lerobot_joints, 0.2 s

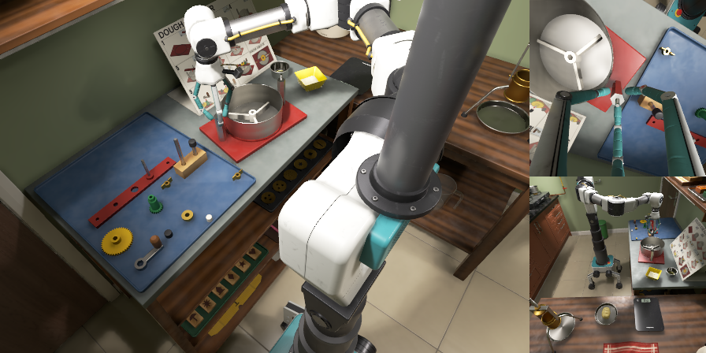R joints 87 51 -95 103 86 -83 -33, 584 -266 953, 0 1 -100, 8 100 1, 34, tips 0 -23 200, 20 12 199, -20 12 199. Torso joints 423. Base. Camera -73 263 1677, 43 -47 -78, -77 -63 -5
{"j1.pos": 87.1, "j2.pos": 51.3, "j3.pos": -95.2, "j4.pos": 103.4, "j5.pos": 85.9, "j6.pos": -82.6, "j7.pos": -32.7, "grip.pos": 20, "thumb_x.pos": 0.0, "thumb_y.pos": -23.4, "thumb_z.pos": 199.5, "index_x.pos": 20.4, "index_y.pos": 11.5, "index_z.pos": 199.0, "middle_x.pos": -20.4, "middle_y.pos": 11.7, "middle_z.pos": 199.1, "t1.pos": 422.9, "forward.pos": 0.0, "left.pos": 0.0, "turn_left.pos": 0.0}

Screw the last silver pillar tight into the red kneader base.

{"j1.pos": 87.6, "j2.pos": 51.1, "j3.pos": -96.0, "j4.pos": 103.4, "j5.pos": 86.1, "j6.pos": -82.4, "j7.pos": -70.8, "grip.pos": 19, "thumb_x.pos": 0.0, "thumb_y.pos": -23.6, "thumb_z.pos": 199.6, "index_x.pos": 20.5, "index_y.pos": 11.5, "index_z.pos": 199.0, "middle_x.pos": -20.5, "middle_y.pos": 11.8, "middle_z.pos": 199.0, "t1.pos": 423.2, "forward.pos": 0.0, "left.pos": -0.1, "turn_left.pos": 0.0}
